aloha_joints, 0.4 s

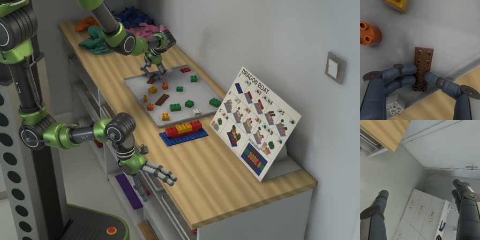R joints 6 -1 116 0 -106 -1, 560 -267 974, 75 -7 -66, 66 -5 75, 126, tips 0 -75 146, 12 74 147, -12 74 147. L joints 75 24 52 -38 -89 -70, 147 716 772, 0 0 -100, -100 0 0, 15, tips 0 17 129, 12 -15 131, -12 -15 131. Torso joints 697. Base. Camera 1057 -1452 2106, -28 78 -56, 94 33 0
[1.301, 0.425, 0.909, -0.668, -1.555, -1.218, 0.12, 0.000, 0.017, 0.129, 0.012, -0.015, 0.131, -0.012, -0.015, 0.131, 0.101, -0.010, 2.018, -0.003, -1.858, -0.018, 1.00, 0.000, -0.075, 0.146, 0.012, 0.074, 0.147, -0.012, 0.074, 0.147, 0.697, 0.000, 0.000, 0.000]

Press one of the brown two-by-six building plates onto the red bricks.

[1.297, 0.396, 1.006, -0.668, -1.609, -1.261, 0.00, 0.000, 0.011, 0.126, 0.012, -0.010, 0.129, -0.012, -0.010, 0.128, 0.101, -0.010, 2.018, -0.004, -1.858, -0.018, 1.00, 0.000, -0.075, 0.146, 0.012, 0.074, 0.147, -0.012, 0.074, 0.147, 0.697, 0.000, 0.000, -0.001]
